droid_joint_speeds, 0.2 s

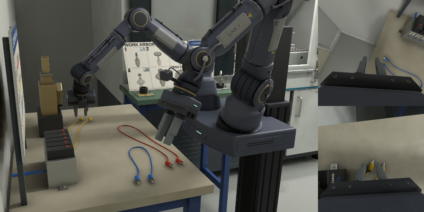R joints -10 55 -16 77 -44 59 119, 568 -305 887, -1 -50 -87, -100 2 0, 30. L joints 20 6 1 118 -41 23 26, 446 381 1011, 48 15 -87, 29 -96 0, 25. Torso joints 536. Base. Camera 753 1159 1344, -34 -90 -28, -94 35 1

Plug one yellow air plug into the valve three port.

[0.02, 0.13, -0.03, 0.00, -0.01, -0.12, 0.08, 0.73, 0.00, 0.00, 0.00, 0.00, 0.00, 0.00, 0.00, 0.77, 0.000, 0.000, 0.000, 0.00]
